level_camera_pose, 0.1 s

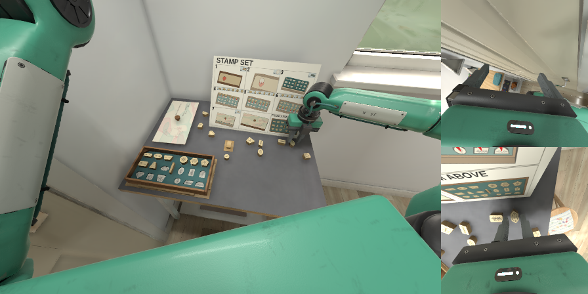R 311 507 434, 0 100 0, 100 0 -9, 26. L -329 -221 41, -66 52 -54, 0 72 70, 110. Base. Head -12 52. Camera 547, 0 79 61, 100 0 0
R578627359500600500600500491026 L418445260434552446500572570110 B500500500 E500500

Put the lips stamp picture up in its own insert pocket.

R578630359500600500600500492026 L418445260434553446501572570110
